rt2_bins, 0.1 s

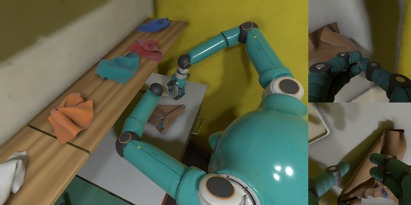R 525 -209 918, 21 11 -97, -98 11 -19, 29, tips 0 -24 146, 12 22 147, -12 22 147. L 605 -48 895, 49 -8 -87, 87 4 49, 0, tips 0 7 147, 12 -5 147, -12 -5 148. Base. Camera 50 418 1659, 50 -49 -71, -75 -66 -7

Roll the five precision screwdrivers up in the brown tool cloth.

0 127 135 128 129 129 128 173 128 128 128 128 128 128 128 128 128 128 128 128 128 128 128 255 128 128 128 128 128 128 128 128 128 128 128 128
